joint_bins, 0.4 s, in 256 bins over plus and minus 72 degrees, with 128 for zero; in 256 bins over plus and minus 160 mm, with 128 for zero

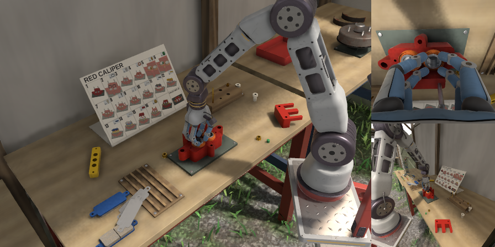R joints 16 19 120 0 40 -64, 740 -126 907, 1 0 -100, 66 75 0, 20, tips 18 -19 146, 18 18 146, -18 17 146, -18 -17 146. Torso joints 347. Base. Camera 626 873 1752, 12 -78 -61, -99 -12 -5

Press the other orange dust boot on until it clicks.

128 130 129 128 126 128 48 128 128 128 128 129 129 128 130 129 128 127 128 128 128 128 128
